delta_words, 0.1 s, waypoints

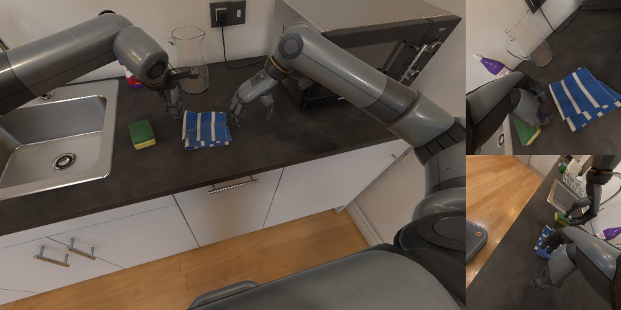R 59 411 444, 9 100 2, -99 9 -10, 62, tips 17 8 124, 27 86 125, 6 86 125, -16 86 121. L -163 401 464, 2 99 -10, 18 -11 -98, 23, tips 17 -26 123, 25 -66 125, 6 -66 125, -14 -66 121. Camera 515, 0 80 60, 100 0 0

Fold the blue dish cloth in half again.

R down 1 tipaway 0 close 1t500500500i500500500m500501500r500499500 L right 10 down 20 away 40 tipaway 2 cw 1 tipleft 1 close 6t500499500i500501500m500501500r500500500
